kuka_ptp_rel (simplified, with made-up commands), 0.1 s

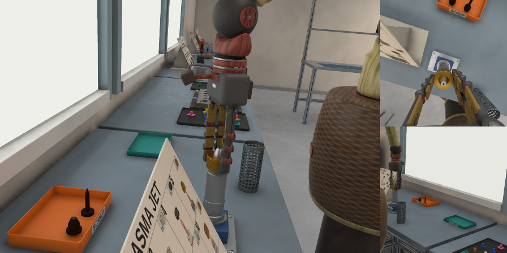R joints -44 19 37 89 0 35 -166, 430 387 188, 0 -1 -100, 51 -86 0, 48. Torso joints 347. Camera 349 1022 460, 21 -92 -31, -97 -25 8

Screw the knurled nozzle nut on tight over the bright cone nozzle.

PTP_REL {A1 0.01, A2 0.01, A3 0.01, A4 -0.01, A5 0.04, A6 0.00, A7 11.96}
GRIP(39.1)
